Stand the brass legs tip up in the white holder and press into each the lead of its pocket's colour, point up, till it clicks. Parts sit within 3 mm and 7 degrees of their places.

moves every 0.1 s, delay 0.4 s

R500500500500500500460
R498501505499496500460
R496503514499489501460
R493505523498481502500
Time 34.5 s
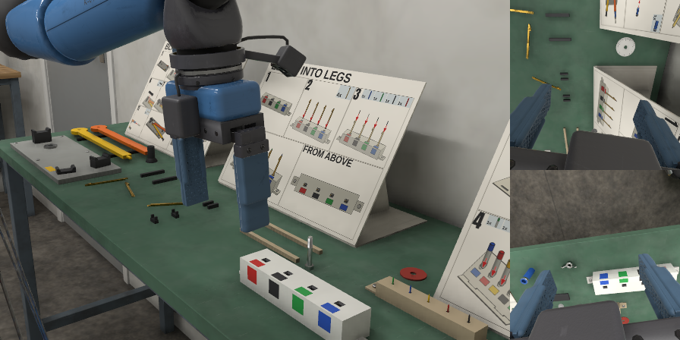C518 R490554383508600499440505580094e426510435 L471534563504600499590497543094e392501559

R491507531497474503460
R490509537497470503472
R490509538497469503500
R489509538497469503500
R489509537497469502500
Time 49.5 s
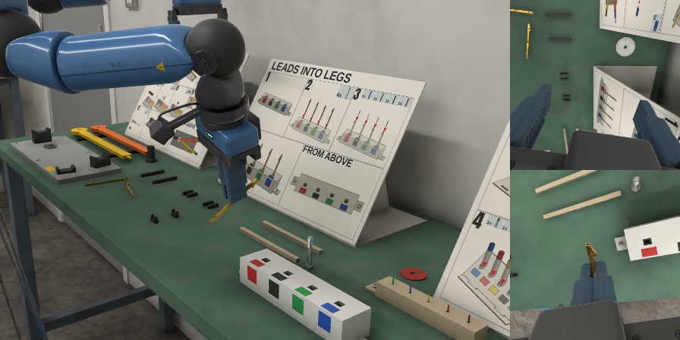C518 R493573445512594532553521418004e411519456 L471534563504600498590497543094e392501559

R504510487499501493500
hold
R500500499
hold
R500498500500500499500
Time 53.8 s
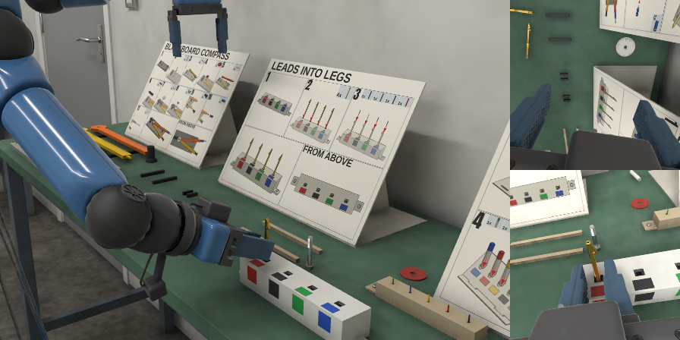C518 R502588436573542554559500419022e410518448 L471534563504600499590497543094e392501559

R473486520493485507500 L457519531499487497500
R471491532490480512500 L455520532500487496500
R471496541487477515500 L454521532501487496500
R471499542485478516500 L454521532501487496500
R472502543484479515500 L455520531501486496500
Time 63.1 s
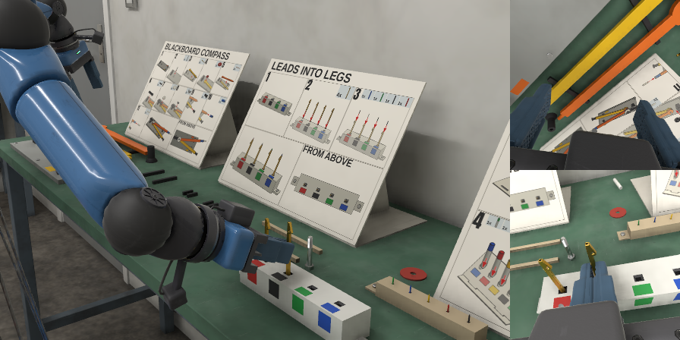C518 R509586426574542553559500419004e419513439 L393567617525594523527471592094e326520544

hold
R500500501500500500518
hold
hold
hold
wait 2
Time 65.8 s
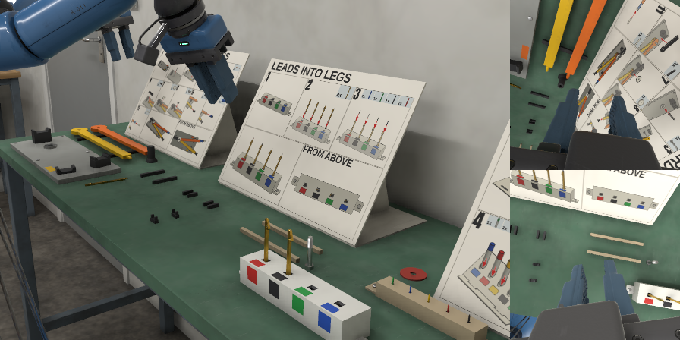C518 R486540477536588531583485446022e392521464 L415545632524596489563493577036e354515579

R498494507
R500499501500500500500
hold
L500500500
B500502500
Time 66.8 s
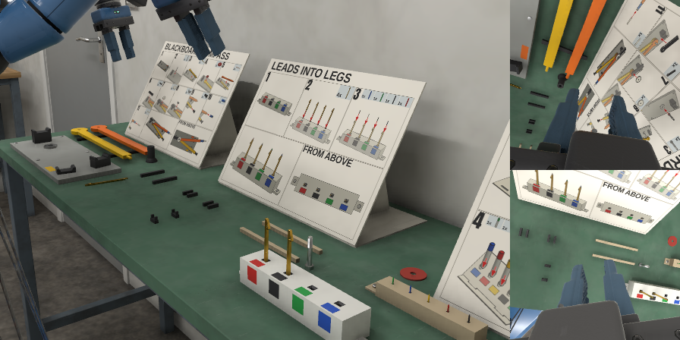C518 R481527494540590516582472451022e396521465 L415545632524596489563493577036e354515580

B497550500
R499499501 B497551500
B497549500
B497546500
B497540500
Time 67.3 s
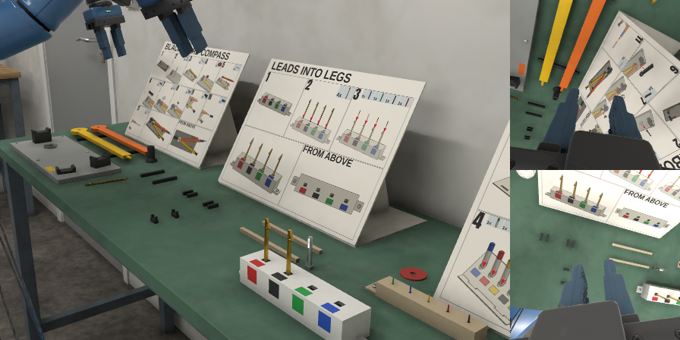C518 R471527508540590516583472451022e386521479 L405545646524596489563493577036e344515594

B498532500
B499523500
B499513500
hold
hold
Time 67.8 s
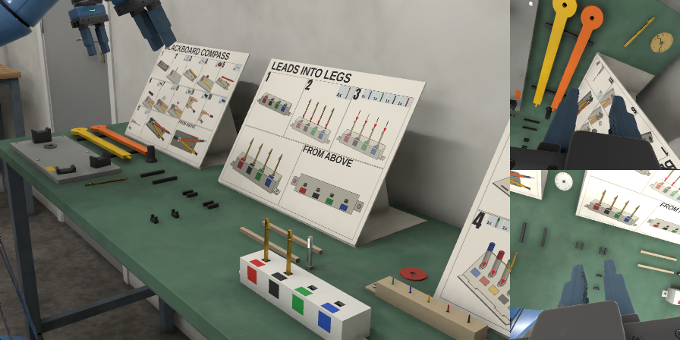C518 R456527530540590516582472451022e371521500 L389545668525596489563493577036e329515615

hold
hold
hold
hold
R499501501 L499502501
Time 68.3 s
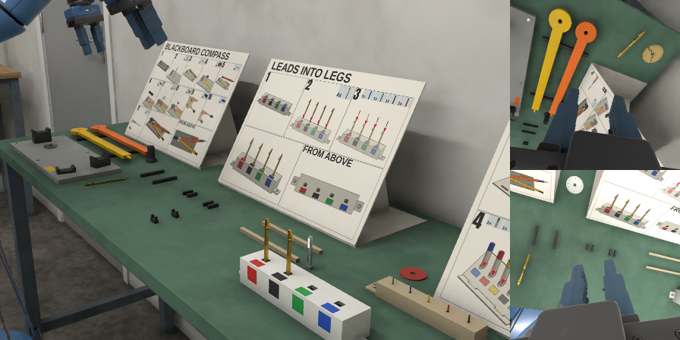C518 R452527535540590516582472451022e367521505 L385545673525596489563493577036e325515620

R500506499e500506500 L500505499e500506500
R501512498e501513500 L501511498e500513500
R501518499e501519500 L501517499e500518500
R500522500e499520500 L501522500e500520500
R499525501e496521499 L500526501e499521499
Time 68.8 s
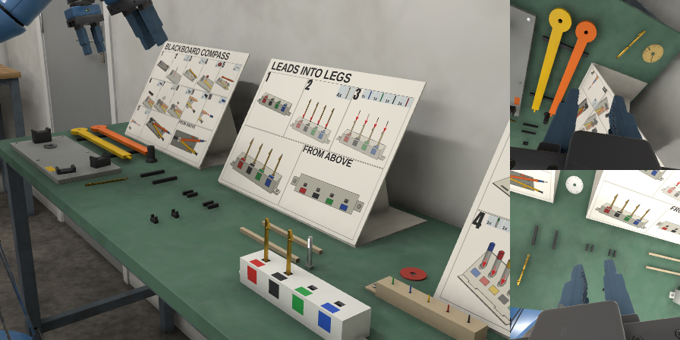C518 R452527535540590516582472451022e367521505 L385546673525596489563493577036e325515620

R499523501e498521499 L499524501e499521499
R500521500e499521500 L499521500e500521500
R500521499e500521500 L500520500e500521500
R500521499e500521500 L500520499e500521500
R500520500e501521500 L500520500e500521500
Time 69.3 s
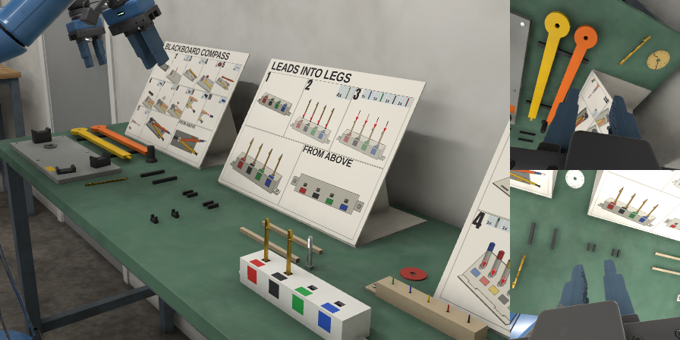C518 R452538534540590516582472451022e366530505 L386556673524596489563493577036e325525619

R500520500e501521500 L500520500e500521500
R500521500e500521500 L500521500e500521500
R500520500e501520500 L500520500e500520500
R500519500e501520500 L500519500e500520500
R500519500e500520500 L500519500e500520500
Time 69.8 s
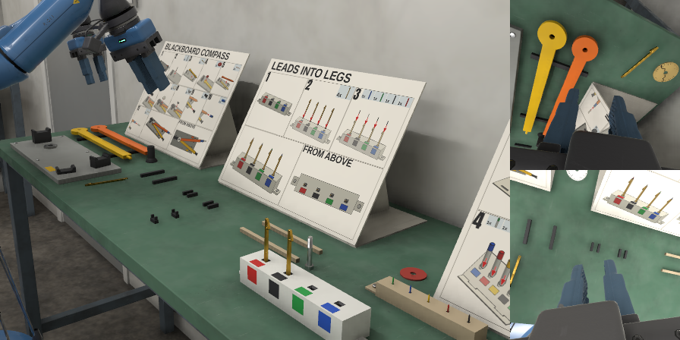C518 R452550534540590516582472451022e365542505 L386568673525596489563493577036e325537619

R500519500e500520500 L500519500e500520500
R500518500e501520500 L499518500e500520500
R500513500e504520501 L499513500e501519501
R500507500e504513501 L500507500e501513501
hold
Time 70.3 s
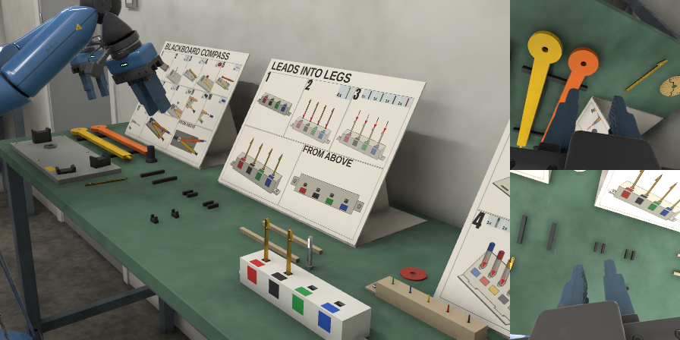C518 R452561534540590516582472451022e366553505 L386579673525596489563493577036e325548619

hold
hold
hold
hold
L509497507498506500500
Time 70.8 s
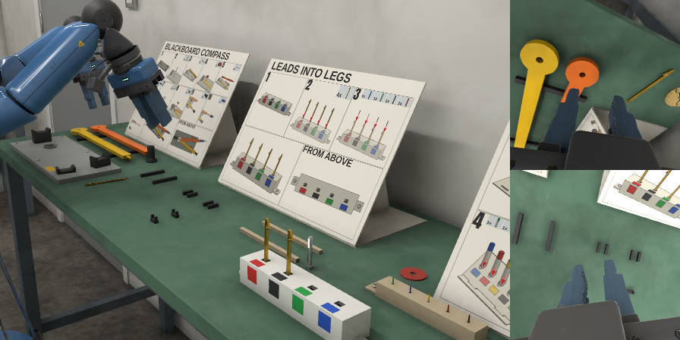C518 R452567535540590516582472451022e367561505 L386585673525596489563493577036e325556620

L519493514495512499500
L528495521492518498500
L532500525491522498500
L531503524492522498500
L526507520494521498500
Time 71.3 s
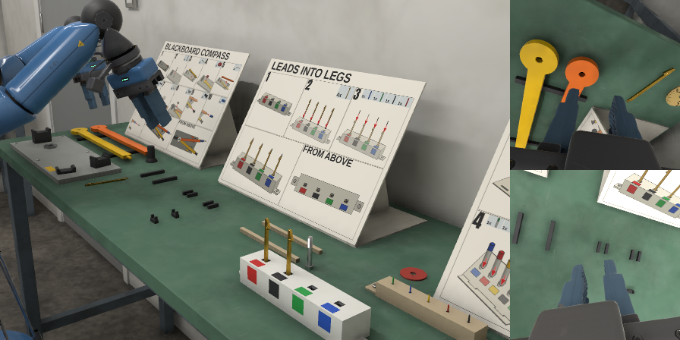C518 R452567534540590516582472451022e367561505 L387585674524596487566494575036e326554622

L519512515496517498500
L512517509498511498500
L506514505499506499500
L502507502
hold
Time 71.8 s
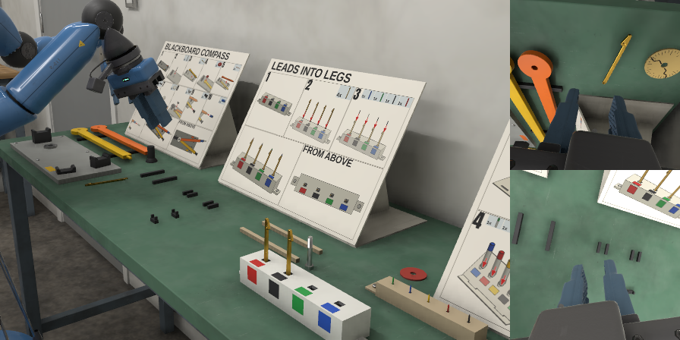C518 R452567535540590516582472451022e367561505 L403585686517592464589501545036e343537643

hold
hold
hold
L500507501500499499484
L500514501
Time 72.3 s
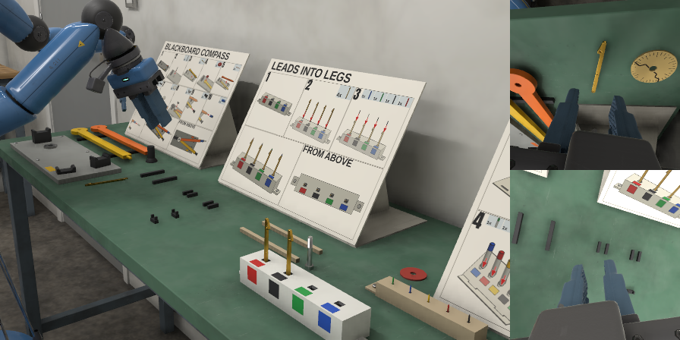C518 R452567534540590516582472451022e367561505 L406591688514590460594501535036e348530649

L499517501500499500500
L499517501
L500515500
L500512500
L500509500
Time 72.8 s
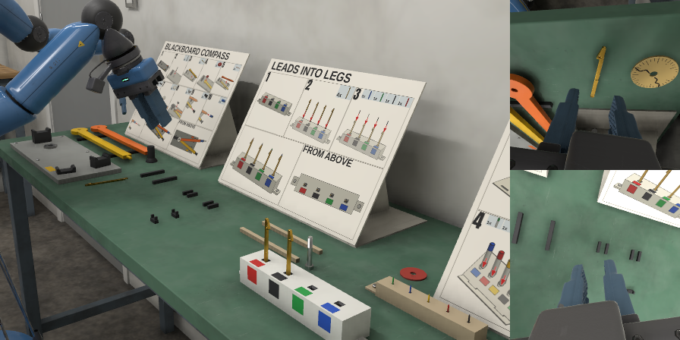C518 R452567534540590516582472451022e367561505 L406594688516590460593500536036e348530649

L500507500
L500504500
hold
L500501500501500500480
hold
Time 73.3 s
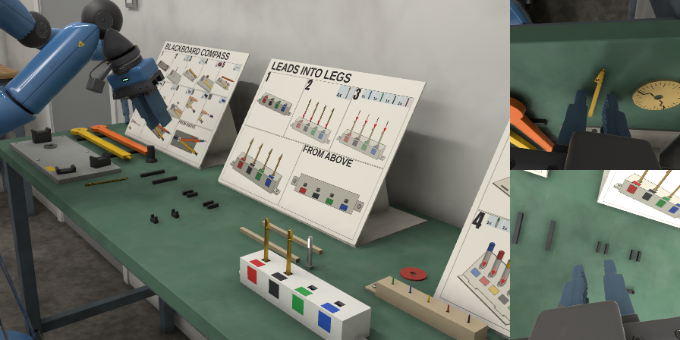C518 R452567534540590516582472451022e367561505 L406601688515590460593500536020e349527651

hold
hold
hold
hold
hold
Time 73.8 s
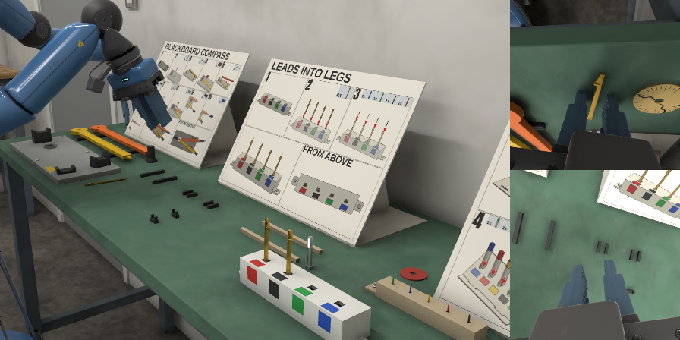C518 R452567534540590516582472451022e367561505 L406602688515591461593500536020e350527651

hold
hold
hold
L500494500
L499485500
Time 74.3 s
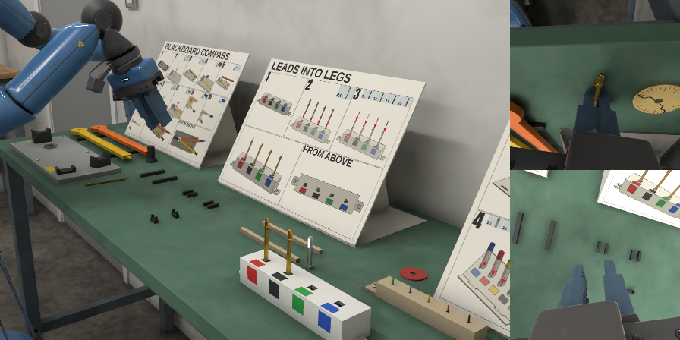C518 R452567534540590516582472451022e367561505 L406602689515591461593500536004e350527651

L497473500505504500500
L495465499510509501500
L494465493515512502500
L495468487519515503500
L497472478521516503500
L502474468523516502500
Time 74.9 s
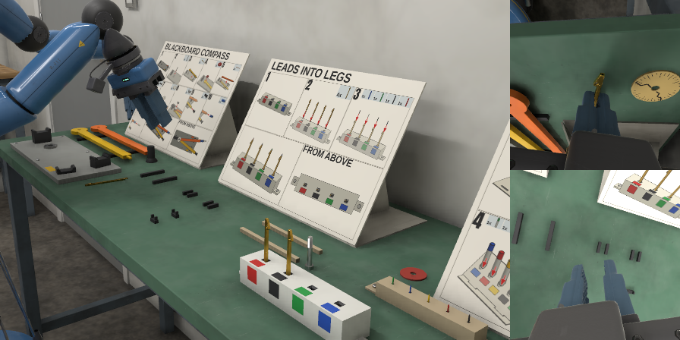C518 R452567535540590516582472451022e367561505 L406596689515592464594498534004e348531648

L507478461523516501500
L513482459521515500500
L516487463517512499500
L516492471513508498500
L512496482508505497500
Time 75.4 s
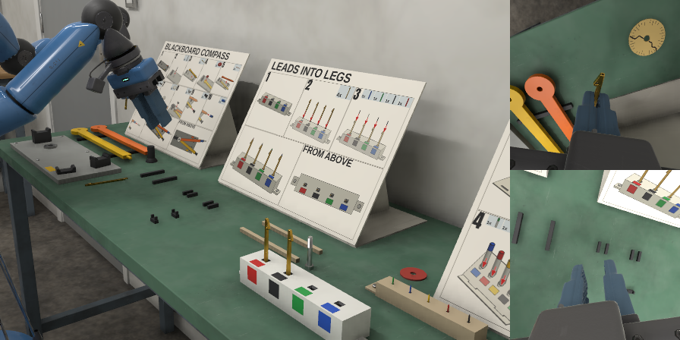C518 R452567535540590516582472451022e367561505 L404579680507600496600494507004e344545630

L506498492
L501500498501501500500
hold
hold
B500499500
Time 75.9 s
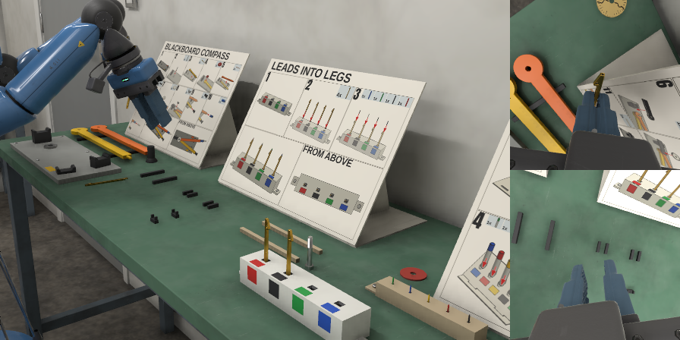C518 R452567534540590516582472451022e367561505 L411573662511596524599492485004e341552614

B499496500
L500499500 B498492500
B497488500
B497485500
B496481500
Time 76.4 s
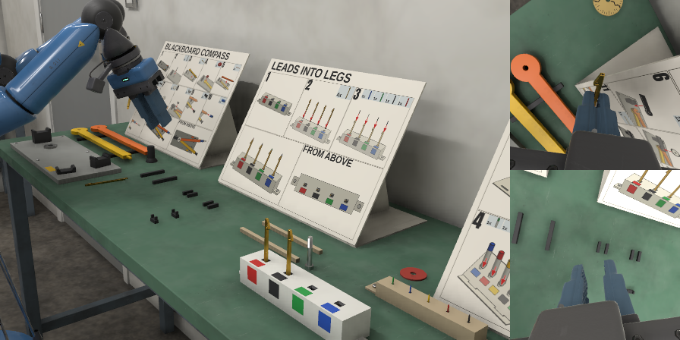C518 R452567534540590516582472451022e367561505 L411573662512596525598492484004e341552614

B495477500
B494474500
B493471500
B493467500
B492463500
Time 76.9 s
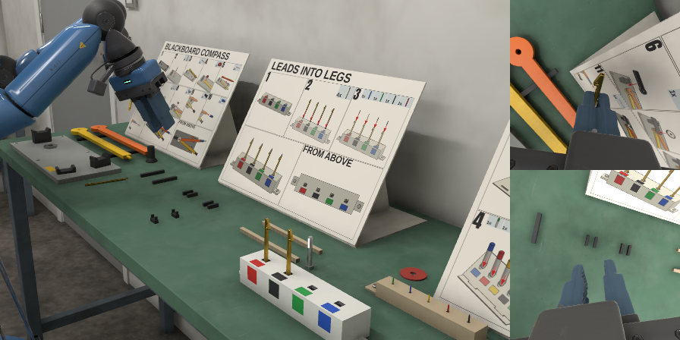C518 R455567526540590516582472451022e369561498 L414573654512596524598492484004e344552607

R500500499 B491461500
B490458500
B490456500
B490453500
B489451500
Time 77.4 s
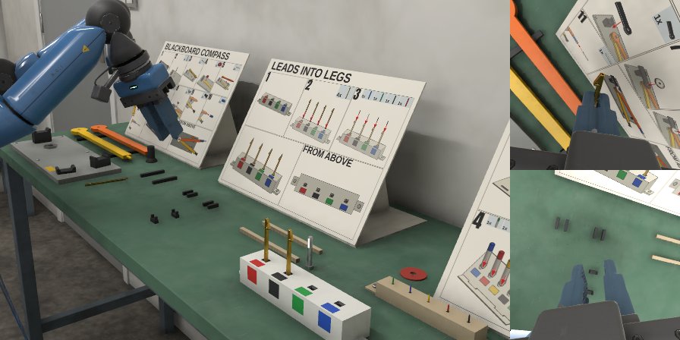C518 R461567509540590516582472451022e375561482 L420573637512596524598492484004e349552591

B488448500
B488447500
B488446500
B488444500
B487443500
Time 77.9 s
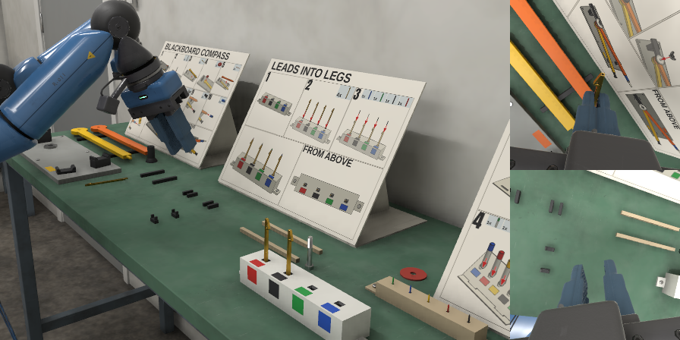C518 R470567485540590516582472451022e384561458 L429573612512596524598492484004e358552567

B487443500
B487442499
B487441500
B487442500
L500500500 B487442500
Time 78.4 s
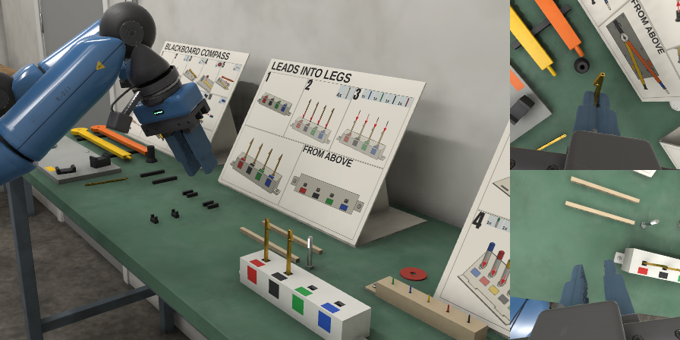C518 R480567455540590516582472451022e394561429 L440573582512596525598492484004e368552537

B487443500
B487444500
B488445500
B488446500
B488448500
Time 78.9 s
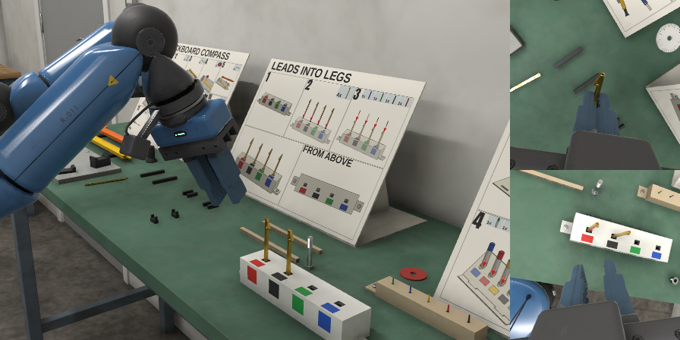C518 R492567424540590516582472451022e405561398 L451573551512596525598492484004e379552507

B489450500
B489451500
B490454500
B490456500
B491459500
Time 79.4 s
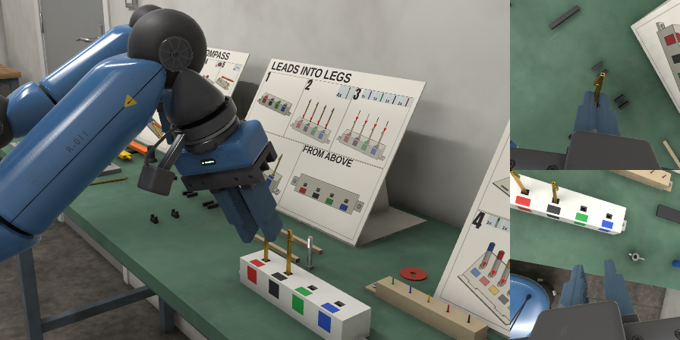C518 R502567395540590516582472451022e415561369 L461573523512596525598492484004e390552477

B491462500
B492466500
B493469500
B494472500
B495475500
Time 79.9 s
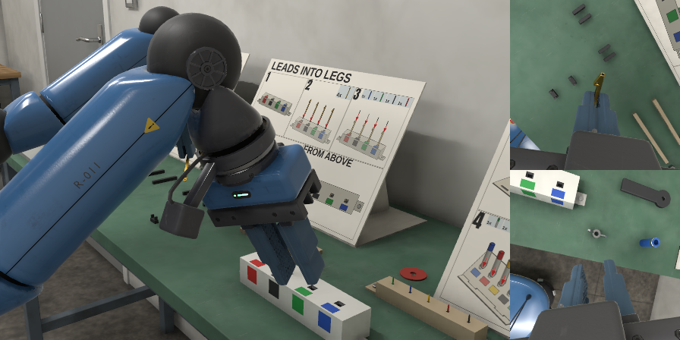C518 R510567372540590516582472451022e424561345 L470573499512596525598492484004e398552453

B495479500
B496482500
B497486500
B498490500
B498494500
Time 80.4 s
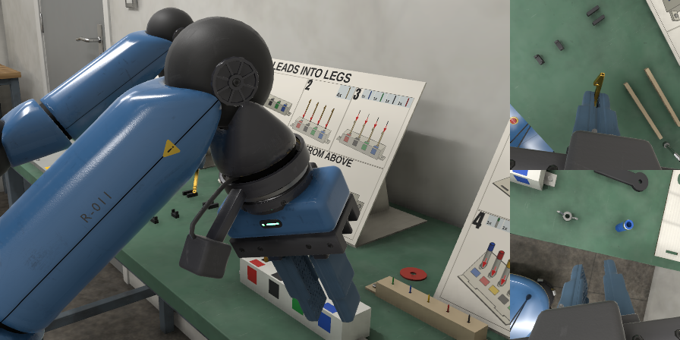C518 R516567357540590516582472451022e430561329 L475573484512596525598492484004e404552437

hold
hold
L501500499
L508498491504502498500
L516496481509505496500
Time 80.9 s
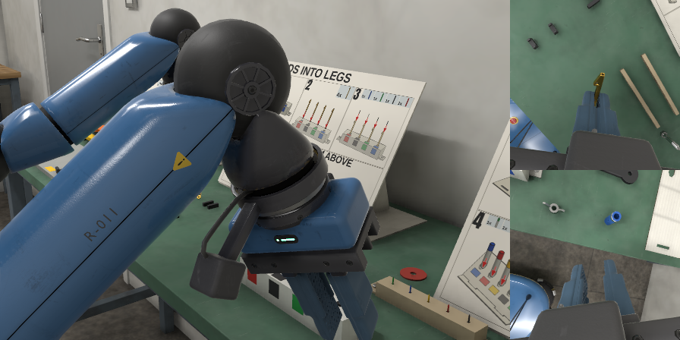C518 R518567351540590516582472451022e432561322 L477573478512596525598492484004e406552431

L527495471513508494500
L536495465515510492500
L540495463516510491500
L542495462517511489500
L541496460517512489500
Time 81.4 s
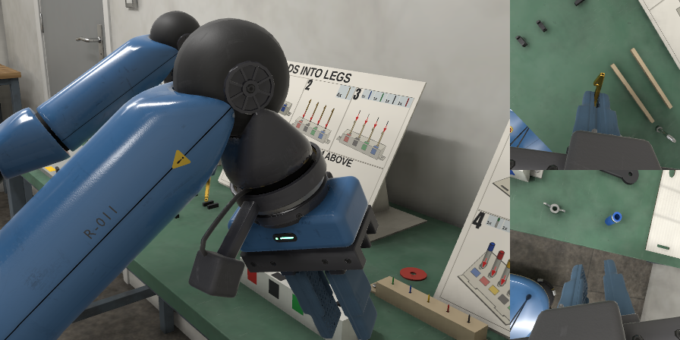C518 R517567351540590516582472451022e432561322 L482572473517593532597490479004e406553427

L539497458517514490500
L534497456517515491500
L529499453518516491500
L522503451518516493500
L516508451517516495500
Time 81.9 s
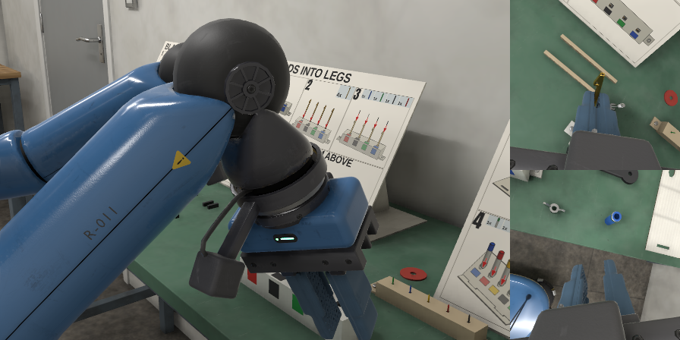C518 R517567351540590516582472451022e432561322 L504569451541574553588483455004e405554416

L509512456515515497500
L504515464512513498500
L501518476508509499500
L500517487504505500500
L499510494
